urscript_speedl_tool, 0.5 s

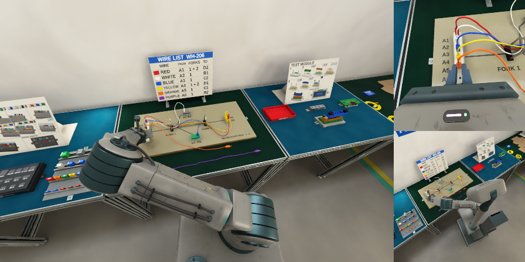R -314 682 523, -14 75 65, 98 0 21, 11. Base. Camera 1605, 0 78 62, 100 0 0

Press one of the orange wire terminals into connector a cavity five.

speedl(in_tool([-0.009, 0.000, 0.012, 0.00, 0.00, 0.00]), a=5)
rq_move(243)
set_base([0.000, 0.000, 0.000])
